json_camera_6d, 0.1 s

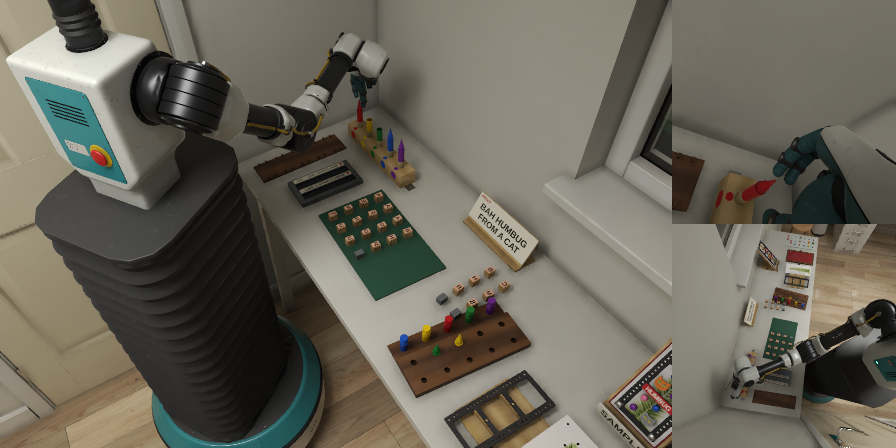R 72 -363 1584, 8 63 77, -20 -75 63, 32, tips 15 23 124, 24 70 125, 7 70 125, -10 40 62, -22 40 56. Base. Camera 1850, -7 -67 -74
{"arm": {"position": [0.072, -0.363, 1.584], "rotation": [-0.976, 0.208, -0.062, -0.200, -0.750, 0.630], "gripper": 0.032, "thumb": [0.015, 0.023, 0.124], "index": [0.024, 0.070, 0.125], "middle": [0.007, 0.070, 0.125], "ring": [-0.010, 0.040, 0.062], "little": [-0.022, 0.040, 0.056]}, "base": [0.000, 0.000, 0.000]}

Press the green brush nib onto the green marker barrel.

{"arm": {"position": [0.085, -0.327, 1.547], "rotation": [-0.944, 0.293, -0.150, -0.321, -0.715, 0.622], "gripper": 0.032, "thumb": [0.015, 0.023, 0.124], "index": [0.024, 0.071, 0.125], "middle": [0.007, 0.070, 0.126], "ring": [-0.010, 0.040, 0.064], "little": [-0.022, 0.040, 0.058]}, "base": [0.000, 0.000, 0.000]}
